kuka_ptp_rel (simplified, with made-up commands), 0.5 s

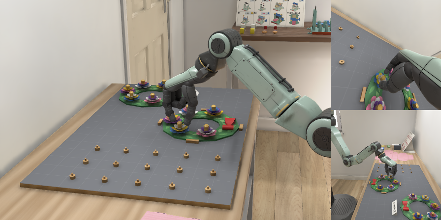R joints 27 26 102 2 -89 -3, 659 -265 64, 3 -2 -100, 92 -40 4, 15, tips 19 32 149, 20 79 150, 8 52 89, -13 48 80. Torso joints 544. Camera 461 947 550, 18 -92 -35, -98 -18 -3

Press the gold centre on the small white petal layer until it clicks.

PTP_REL {A1 0.05, A2 -0.42, A3 -0.69, A4 0.03, A5 1.11, A6 -0.08}
GRIP(4.8)
SET_thumb({thumb_x 0.2, thumb_y 7.4, thumb_z -0.6})
SET_index({index_x 0.8, index_y -6.4, index_z 0.1})
